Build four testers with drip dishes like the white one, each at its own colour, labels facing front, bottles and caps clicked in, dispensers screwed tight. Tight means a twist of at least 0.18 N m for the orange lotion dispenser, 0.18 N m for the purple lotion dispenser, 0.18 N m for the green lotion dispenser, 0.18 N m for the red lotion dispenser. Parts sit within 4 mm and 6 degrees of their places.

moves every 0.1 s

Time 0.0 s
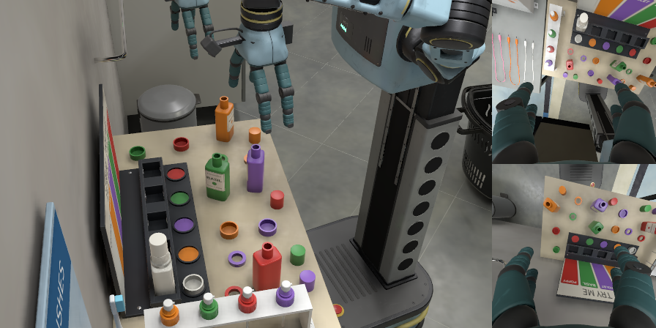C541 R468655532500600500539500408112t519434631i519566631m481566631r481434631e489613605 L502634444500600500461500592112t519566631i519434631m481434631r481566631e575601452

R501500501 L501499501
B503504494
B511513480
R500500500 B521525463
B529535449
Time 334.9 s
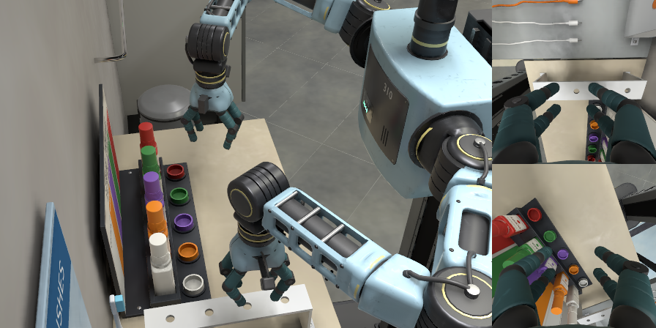C541 R479693497500600500594500467060t519462631i519537631m481538631r481462631e505634569 L500699401500600500401500483040t519528631i519472631m481472631r481528631e558646351

hold
hold
hold
hold
hold
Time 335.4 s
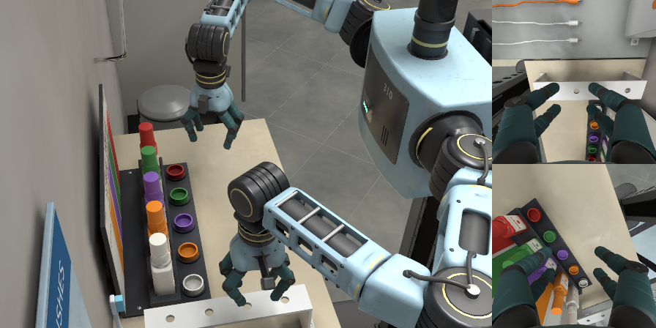C541 R479694497500600500594500467060t519462631i519537631m481538631r481462631e505634569 L500699401500600500401500483040t519528631i519472631m481472631r481528631e558646351

hold
hold
hold
hold
hold
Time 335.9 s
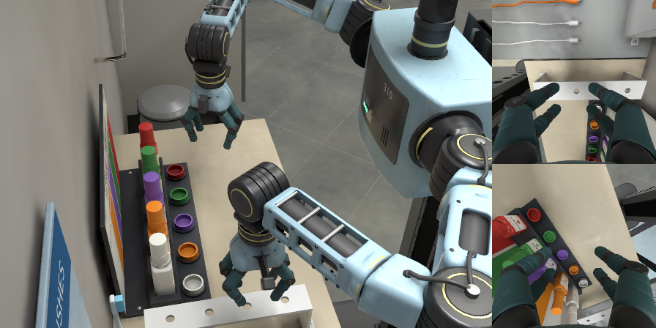C541 R479694497500600500594500467060t519462631i519537631m481538631r481462631e505634569 L500699401500600500401500483040t519528631i519472631m481472631r481528631e558646351

done
